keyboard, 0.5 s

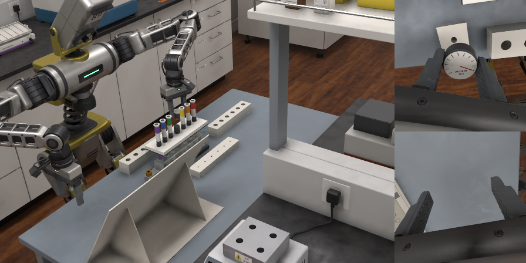R -452 950 1265, 0 100 0, -79 0 61, 80. L -140 960 1779, 0 100 0, -84 0 -54, 43. Base. Camera 1071, -3 51 86, 100 7 0

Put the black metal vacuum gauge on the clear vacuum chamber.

L> a63 r32 s81 e7 x9
